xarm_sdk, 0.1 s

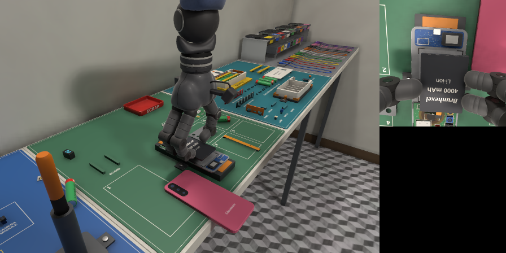R 655 21 40, 0 0 -100, -45 89 0, 46, tips 0 -35 159, 15 34 161, -15 34 161. Base. Camera 246 230 349, 79 -38 -49, -43 -90 1
arm.set_servo_cartesian([655.3, 21.4, 40.1, -179.8, 0.0, -153.1])
arm.set_gripper_position(259)
arm.move_thumb(0.0, -35.1, 159.4)
arm.move_index(15.2, 33.8, 160.6)
arm.move_middle(-15.2, 33.8, 160.6)
base.move(0.0, 0.0, 0.0)

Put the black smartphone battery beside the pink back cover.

arm.set_servo_cartesian([652.1, 49.7, 40.5, -179.7, 0.0, -153.1])
arm.set_gripper_position(176)
arm.move_thumb(0.0, -23.6, 153.4)
arm.move_index(15.2, 24.4, 157.6)
arm.move_middle(-15.2, 24.3, 157.6)
base.move(0.0, -0.1, 0.0)
